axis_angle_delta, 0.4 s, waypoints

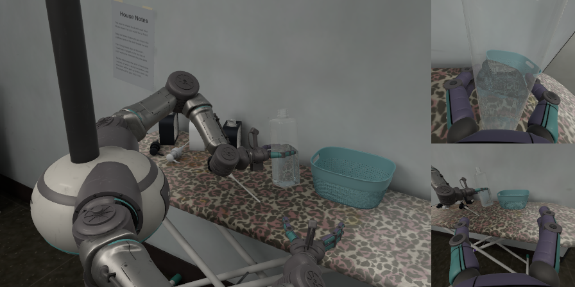R 375 -131 905, 47 88 0, 88 -47 0, 83, tips 0 -50 96, 8 49 97, -8 49 97. L 440 230 877, 96 27 -6, 27 -93 25, 51, tips 0 32 96, 8 -31 97, -8 -30 97. Camera 87 -763 1385, 16 89 -42, 98 -18 -1

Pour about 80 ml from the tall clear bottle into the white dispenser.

right position: 0.0 0.0 0.0
left position: -5.8 7.9 -0.3; rotation: -0.76 -0.10 -0.64 11.1; gripper: 3.7; thumb: 0.0 -2.3 -0.4; index: 0.0 2.0 -0.3; middle: 0.0 2.0 -0.3
